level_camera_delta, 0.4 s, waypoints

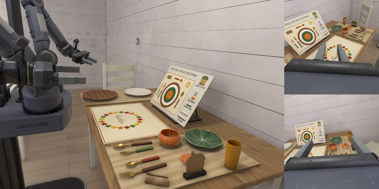R -194 113 591, 90 7 44, 43 10 -90, 110. L -300 150 1196, 87 28 -41, -47 21 -86, 32. Base. Camera 478, 1 28 96, 100 -4 0

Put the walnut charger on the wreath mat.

R500500500500500500500 L405571602552486497500
